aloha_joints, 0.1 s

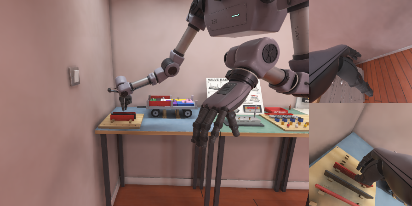R joints 16 22 52 -15 -80 110, 395 -585 65, 0 0 -100, -41 -91 0, 13, tips 15 32 125, 22 61 126, 5 61 125, -11 40 66, -27 38 59. L joints -22 7 134 1 -76 0, 340 301 222, -1 9 -100, -100 4 2, 96, tips 15 12 123, 26 -105 124, 5 -106 125, -16 -106 122, -40 -102 103. Torso joints 649. Base. Camera 640 638 415, -35 -90 -24, -93 36 0
[-0.388, 0.115, 2.343, 0.013, -1.323, 0.005, 1.00, 0.015, 0.012, 0.123, 0.026, -0.105, 0.124, 0.005, -0.106, 0.125, -0.016, -0.106, 0.122, -0.040, -0.102, 0.103, 0.271, 0.382, 0.907, -0.256, -1.396, 1.919, 0.14, 0.015, 0.032, 0.125, 0.022, 0.061, 0.126, 0.005, 0.061, 0.125, -0.011, 0.040, 0.066, -0.027, 0.038, 0.059, 0.649, 0.000, 0.000, 0.000]

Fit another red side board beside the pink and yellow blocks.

[-0.388, 0.115, 2.343, 0.013, -1.324, 0.005, 1.00, 0.015, 0.012, 0.123, 0.026, -0.105, 0.124, 0.005, -0.106, 0.125, -0.016, -0.106, 0.122, -0.040, -0.102, 0.103, 0.275, 0.379, 0.888, -0.261, -1.382, 1.923, 0.14, 0.015, 0.032, 0.125, 0.021, 0.061, 0.126, 0.005, 0.061, 0.125, -0.011, 0.040, 0.066, -0.027, 0.038, 0.059, 0.649, 0.000, 0.000, 0.000]
